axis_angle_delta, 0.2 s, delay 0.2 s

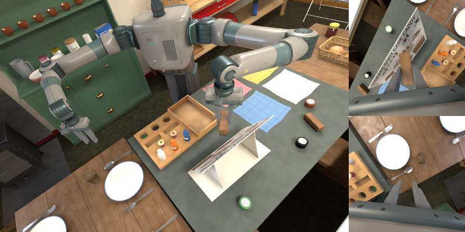R 604 -345 218, 1 0 -100, 19 -98 0, 41. L 515 344 335, 1 1 -100, -1 -100 -1, 35. Base. Camera 1026 367 985, -60 -28 -75, -21 96 -19

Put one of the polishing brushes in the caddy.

right position: 0.0 0.0 0.0
left position: -1.5 -10.4 -3.9; rotation: -0.06 0.01 -1.00 10.5; gripper: 3.1
